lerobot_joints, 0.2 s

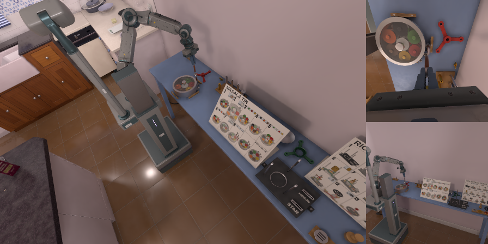R joints 57 41 -70 102 36 60 36, -105 -475 214, -16 -2 -99, 11 -99 0, 5. Torso joints 532. Base. Camera -1002 56 993, 54 -19 -82, -55 -82 -18
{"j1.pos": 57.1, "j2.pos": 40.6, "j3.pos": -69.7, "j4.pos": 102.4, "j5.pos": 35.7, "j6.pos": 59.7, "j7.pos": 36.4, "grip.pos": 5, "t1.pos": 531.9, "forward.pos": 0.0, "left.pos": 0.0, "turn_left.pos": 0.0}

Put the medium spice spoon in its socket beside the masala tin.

{"j1.pos": 61.9, "j2.pos": 44.2, "j3.pos": -67.0, "j4.pos": 103.4, "j5.pos": 39.0, "j6.pos": 56.4, "j7.pos": 36.9, "grip.pos": 0, "t1.pos": 532.0, "forward.pos": -0.1, "left.pos": 0.0, "turn_left.pos": 0.0}
